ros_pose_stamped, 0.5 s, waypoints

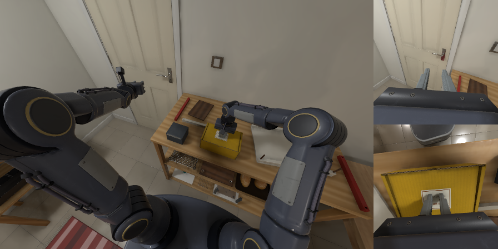R 546 -77 971, 4 -1 -100, 15 99 0, 16. L 576 420 1235, 94 23 -27, 23 -97 0, 30. Base. Head 14 48. Camera 49 20 1586, 65 16 -75, 25 -97 0
right_pose: {position: {x: 0.5456, y: -0.0768, z: 0.9708}, orientation: {x: 0.075, y: 0.997, z: -0.004, w: 0.021}}
right_gripper: {position: 0.0160}
left_pose: {position: {x: 0.5756, y: 0.4204, z: 1.2349}, orientation: {x: -0.792, y: -0.095, z: -0.599, w: 0.071}}
left_gripper: {position: 0.0302}
base: {forward: 0.0000, left: 0.0000, turn_left: 0.000}
head: {pan: 0.249, tilt: 0.841}

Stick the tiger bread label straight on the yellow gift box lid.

right_pose: {position: {x: 0.5572, y: -0.0778, z: 0.9613}, orientation: {x: 0.075, y: 0.997, z: -0.004, w: 0.021}}
left_pose: {position: {x: 0.5749, y: 0.4205, z: 1.2352}, orientation: {x: -0.792, y: -0.095, z: -0.599, w: 0.070}}
